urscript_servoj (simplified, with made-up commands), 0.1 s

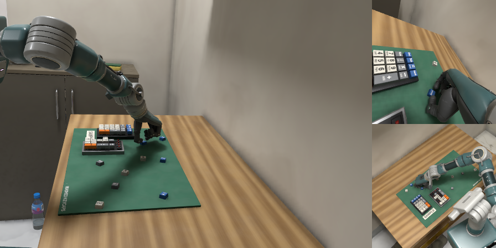R joints 100 23 -125 89 90 -23 17, 584 40 13, -1 1 -100, 61 79 0, 8, tips 17 30 107, 18 64 108, 6 43 74, -9 40 66, -21 39 60. Torso joints 648. Base. Camera 634 -1065 463, 8 95 -32, 99 -5 9
servoj([1.7367, 0.4020, -2.1801, 1.5544, 1.5636, -0.4034, 0.2972])
rq_move(233)
set_thumb([0.017, 0.030, 0.107])
set_index([0.018, 0.064, 0.108])
set_middle([0.006, 0.043, 0.074])
set_ring([-0.009, 0.040, 0.066])
set_little([-0.021, 0.039, 0.060])
set_torso([0.648])
set_base([0.000, 0.000, 0.0000])

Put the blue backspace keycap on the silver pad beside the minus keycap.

servoj([1.7302, 0.4002, -2.1849, 1.5522, 1.5494, -0.3955, 0.3061])
rq_move(232)
set_index([0.017, 0.064, 0.108])
set_middle([0.006, 0.044, 0.074])
set_ring([-0.010, 0.040, 0.065])
